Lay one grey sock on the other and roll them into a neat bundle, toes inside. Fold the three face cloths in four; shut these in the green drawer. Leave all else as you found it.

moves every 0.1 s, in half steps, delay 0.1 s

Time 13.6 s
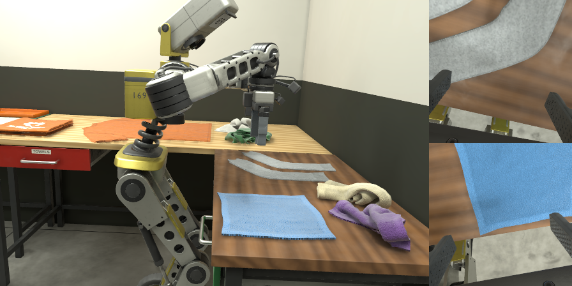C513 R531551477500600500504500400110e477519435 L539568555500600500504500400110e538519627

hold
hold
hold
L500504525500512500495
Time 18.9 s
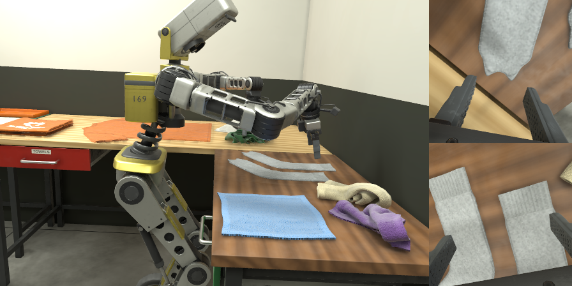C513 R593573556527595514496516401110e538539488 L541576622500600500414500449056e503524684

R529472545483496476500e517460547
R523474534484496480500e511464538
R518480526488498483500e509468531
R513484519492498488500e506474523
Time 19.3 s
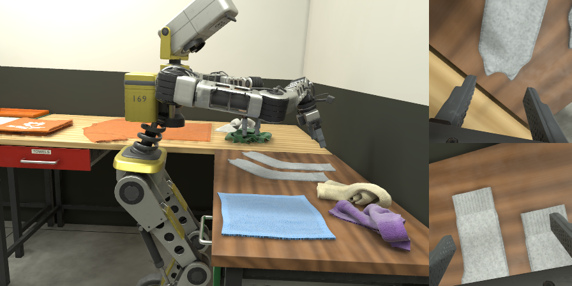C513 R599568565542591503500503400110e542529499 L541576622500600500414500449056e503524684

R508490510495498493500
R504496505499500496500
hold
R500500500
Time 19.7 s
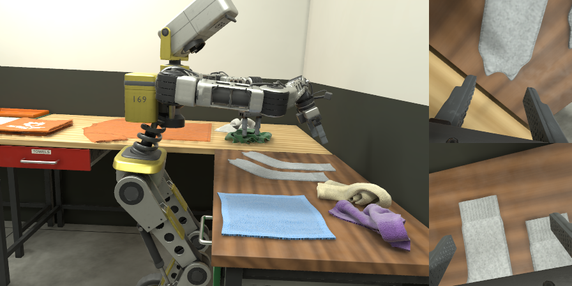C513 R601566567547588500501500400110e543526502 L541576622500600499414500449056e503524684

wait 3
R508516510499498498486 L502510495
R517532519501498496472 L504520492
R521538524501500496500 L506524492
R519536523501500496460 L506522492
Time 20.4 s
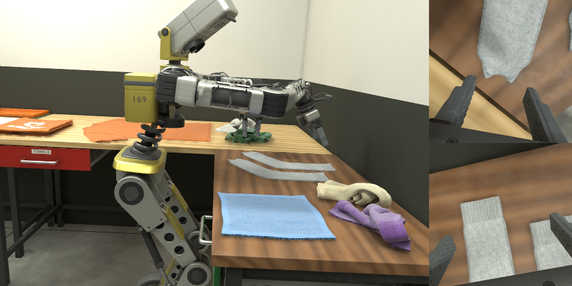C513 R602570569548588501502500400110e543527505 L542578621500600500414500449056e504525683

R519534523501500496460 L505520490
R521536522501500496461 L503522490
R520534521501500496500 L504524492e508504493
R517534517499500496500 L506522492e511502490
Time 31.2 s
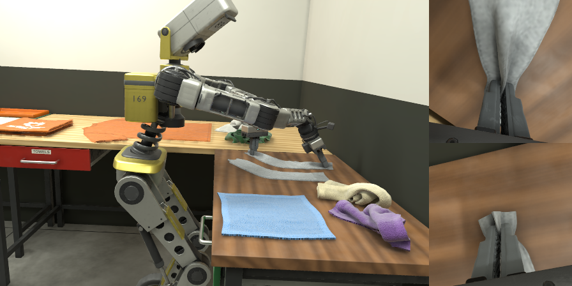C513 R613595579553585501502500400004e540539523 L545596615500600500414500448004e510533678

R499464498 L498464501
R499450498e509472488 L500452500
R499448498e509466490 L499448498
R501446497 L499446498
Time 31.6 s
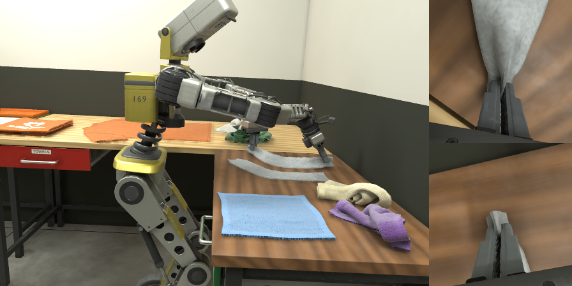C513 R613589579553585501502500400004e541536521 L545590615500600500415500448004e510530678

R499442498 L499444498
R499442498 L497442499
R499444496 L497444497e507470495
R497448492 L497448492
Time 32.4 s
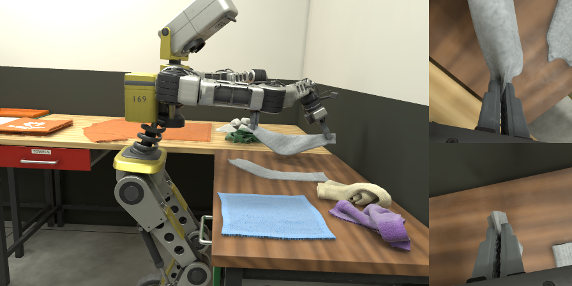C513 R612565576553585501502500400004e543525516 L543567612500600500415500448004e513521677

R483482464 L481482464
R479488459 L479488459
R477494453 L477492453
R476498449e495500443 L476494449
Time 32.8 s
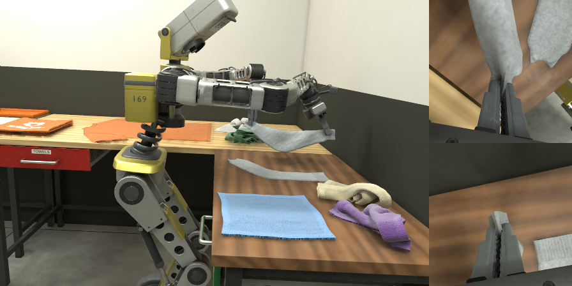C513 R608561568553585501502500400004e543524506 L539562605500600500415500448004e518519672

R473498448e491496439 L473498448
R473498448 L471500449
R473500446 L473500446
R473502446 L473500446
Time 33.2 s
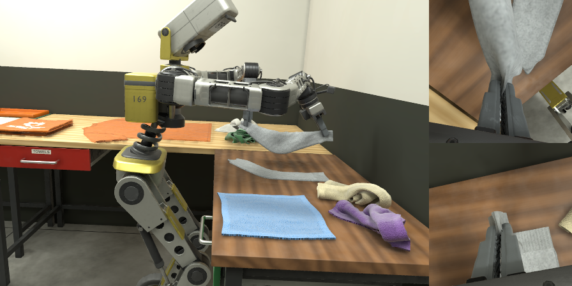C513 R602560557553585501502500400004e541524492 L534562593500600500415500448004e525518664

R473502446 L473500446
R473500446 L473500446e527490450
R476500449 L474500450e523488452
R485500469 L485500469
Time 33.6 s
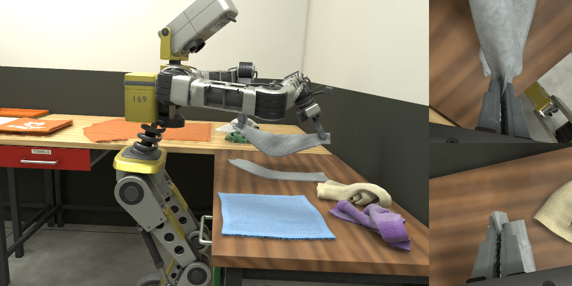C513 R596560545553585501502500400004e537525480 L527561581500600500415500448004e531516652

hold
hold
hold
hold
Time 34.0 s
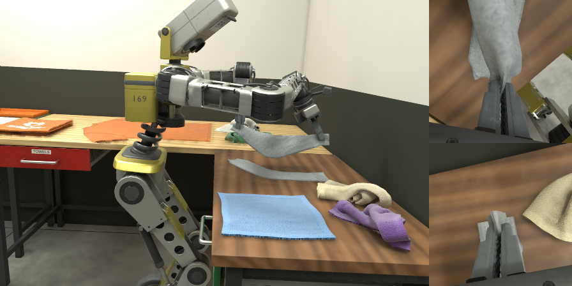C513 R594560541553585501502500400004e535525476 L526561577500600500415500448004e533515649

hold
hold
hold
hold
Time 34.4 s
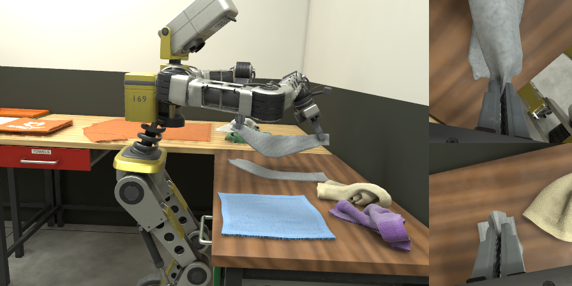C513 R594560541553585501502500400004e535525476 L526561577500600500415500448004e533515649

hold
hold
hold
hold
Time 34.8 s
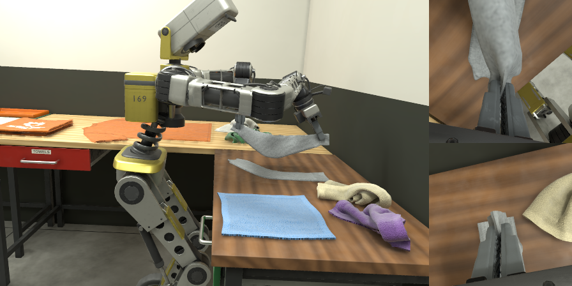C513 R594560541553585501502500400004e535525476 L526561577500600500415500448004e533515649

hold
hold
R490504484 L490504484
R483510470 L481510471
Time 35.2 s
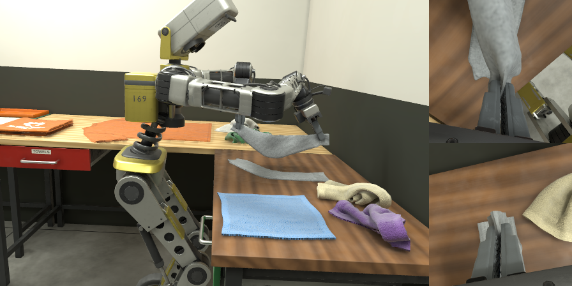C513 R594560541553585501502500400004e535525476 L526561577500600500415500448004e533515649

R481514464 L479512465
R482514468 L482514466
R484518472 L484518472
R485522476 L485522476
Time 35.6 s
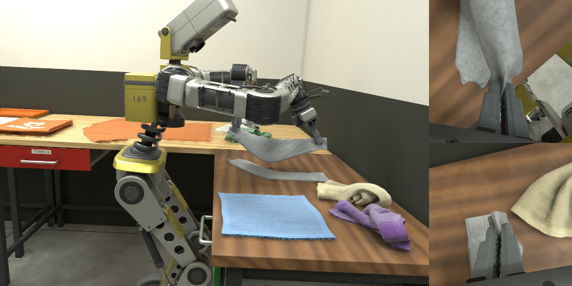C513 R590563534553585501502500400004e531527469 L522564571500600500415500448004e536516641

R489524481 L489524481
R493526486 L493526487
R498528494 L498528494
R501528504 L501528502
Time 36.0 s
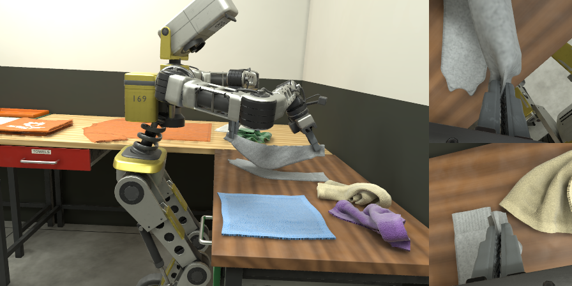C513 R587568530553585501502500400004e528529464 L519569566500600500415500448004e537519636

R507526513 L507526513
R510524518e512502517 L511524519
R512524523e514506521 L512522523
R515520524e515508524 L513522525
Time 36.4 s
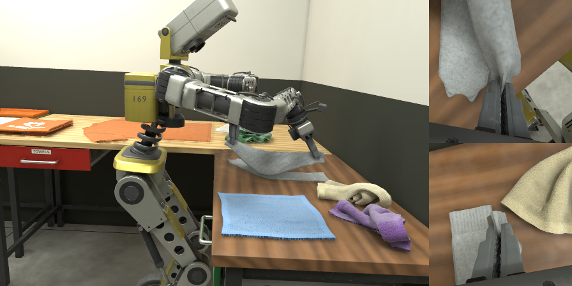C513 R589574532553585501502500400004e529531466 L520575568500600500415500448004e536522639

R516522526 L516522526
R516524526 L516524526
R513526525 L515526524
R512528523 L513528525
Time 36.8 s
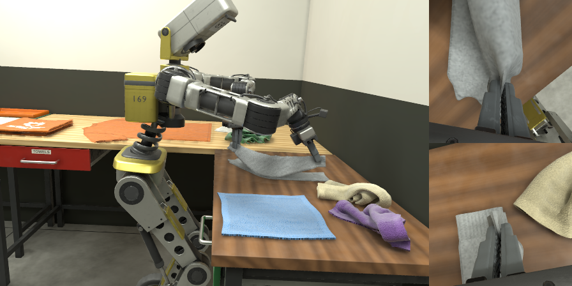C513 R592579538553585501502500400004e532534472 L524580574500600500415500448004e534525645

R514528523 L512528523
R512530521 L512530521
R510530518 L510530518
R510530516 L510530516
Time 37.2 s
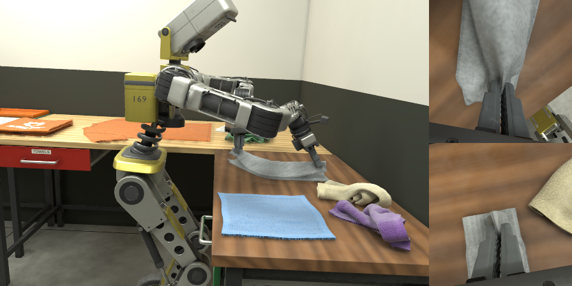C513 R595585543553585501502500400004e534537477 L526587579500600500414500448004e532528651

R510532516 L510530516
R507530514 L507530514
R505518509 L505518509
hold
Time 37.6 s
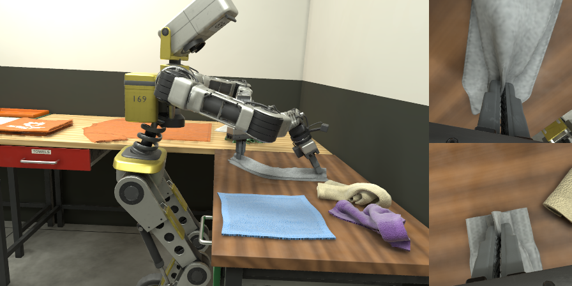C513 R597592546553585501502500400004e535540482 L528593582500600500415500448004e530531654

L500500500
hold
hold
R500506500 L500506500
R500512500500500500510 L500512500500500500510
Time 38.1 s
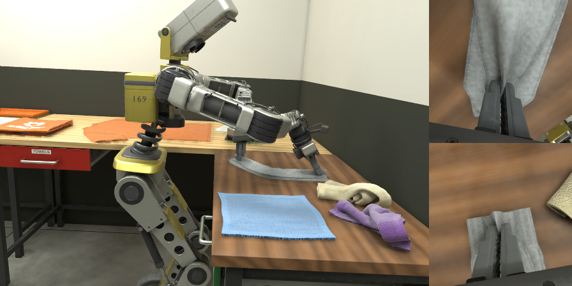C513 R597593547553585501502500400004e535541482 L529594583500600500415500448004e529532655

R500510500 L500510500
hold
hold
R500502500501500502508 L500500500500500500508
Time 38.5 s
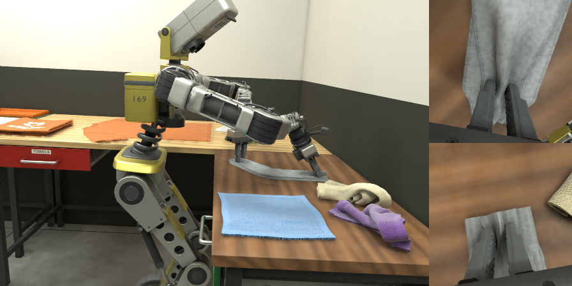C513 R597594546553585501502500400014e535542482 L529596583500600500414500448014e529533655

hold
R500500500500500500508 L500502500500500500509
hold
R500500500500500500509 L500500500500500500508
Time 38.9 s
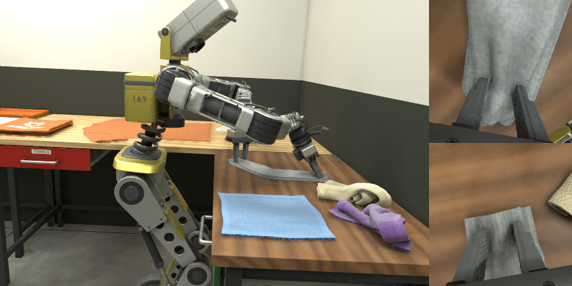C513 R597594546553585501502500400030e535542482 L529596583500600500414500448030e529533655

hold
R500500500500500500508 L500502500500500500508
hold
R500500500500500500508 L500500500500500500509
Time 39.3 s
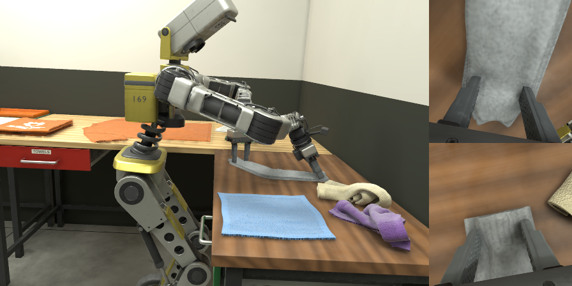C513 R597594546553585501502500400047e535542482 L529596583500600500414500448046e529533655

hold
hold
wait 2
R497486499 L500486500e502488499
R494472500 L501470502e503478501
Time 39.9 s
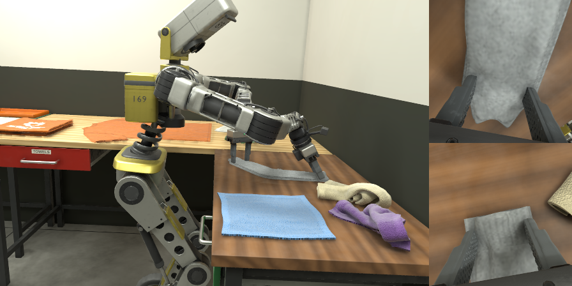C513 R597594546553585501502500400055e535542482 L528595583500600500414500448055e529533655

R483456500 L498456511e497470516
R474448499 L493448522
R470442500 L493444528
R471448497e502470489 L494448525
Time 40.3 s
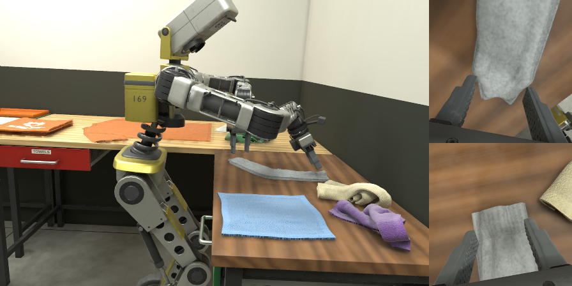C513 R593584546553585501502500400055e535538480 L528585586500600500414500448055e528527657

R482470498e502480493 L495468517
R494492500
hold
hold
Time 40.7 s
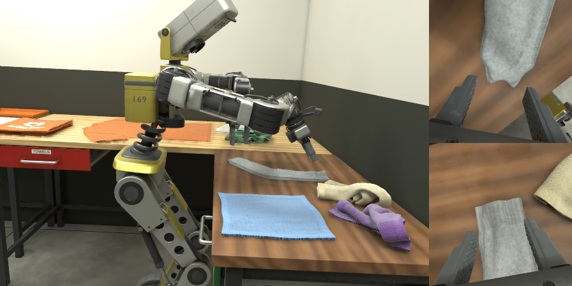C513 R589578546553585501502500400055e535534478 L527579589500600500414500448055e526523661

R480498503500494506500 L509492531495512498500
R460498508498488513497 L518484564488522496500
R453498510498486513500 L520480576486526496500
R452500513499484515500 L520480574488528496500
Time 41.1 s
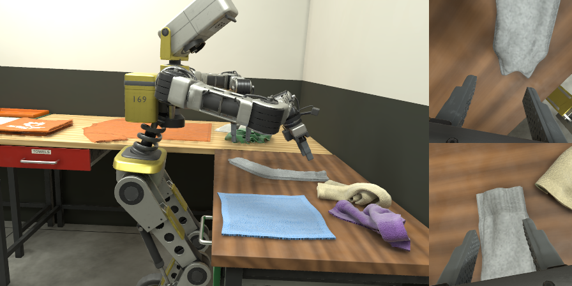C513 R584578547547588503508500400052e535534477 L529577598502600494409499458055e520522670

R448502516500484517500 L518480570488528496500
R445502524497486516497 L516482571488526496500
R439504532493486515500 L520484567487526494500
R437506539490484514500e517494536 L519486565488526496500
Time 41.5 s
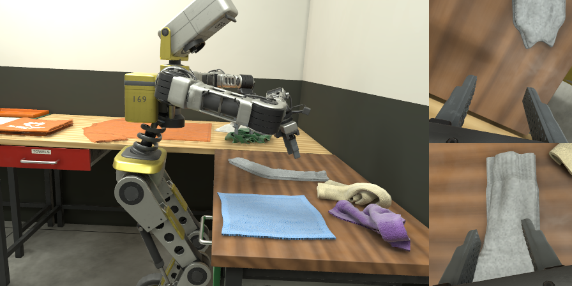C513 R572578551536593507519499402049e535534477 L533573613503599484403499477055e501522685

R434510549490484514500e520492544 L519488559486524496500
R430512554490486514497e520502557 L517492553483522500500
R427510558488486513500 L517496547481522500500
R427512558488484515500 L516498545483522500500
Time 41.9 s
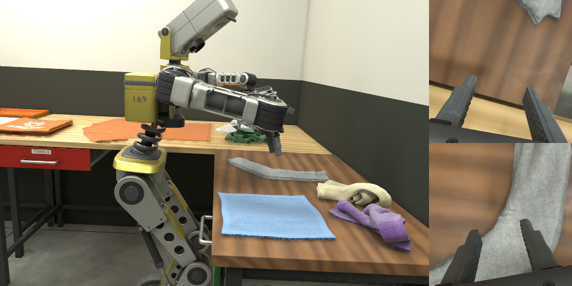C513 R557580562526597503531494405046e539533487 L537571626500596471400499495055e486521692

R428512559490484514500 L515498543483520500500
R428512559490484514500 L517498541483520500500
R429510557488484515500e506502576 L517498541483522500500
R432512554488484515496e505480579 L514498540483520500500
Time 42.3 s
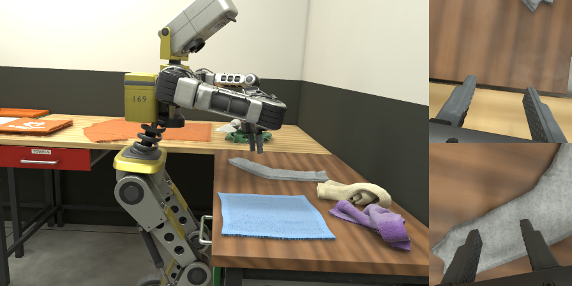C513 R541583575516599497543490410046e542536504 L541570635495591459401499511055e481522693

R439512549489486512500e500484572 L509498525489512500500
R447514542491486512500e494500561
R460518531494492508500
R473522525
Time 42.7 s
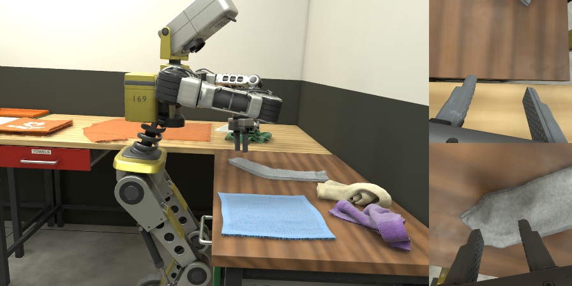C513 R528586585507599490554488416042e541534519 L542570640492588454402500518055e480522693

R483524517
R491524512
R496526508
R496524506
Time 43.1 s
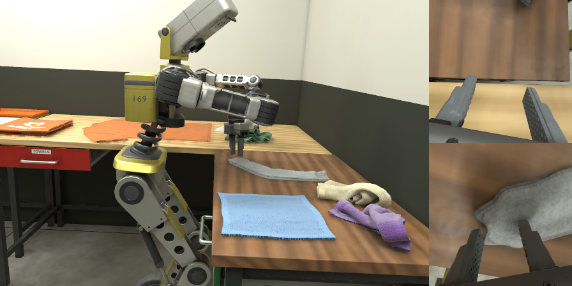C513 R525591589507599490553488416042e540537524 L542570640492588454402500518055e480522693

R499514503
hold
hold
hold
R500506500
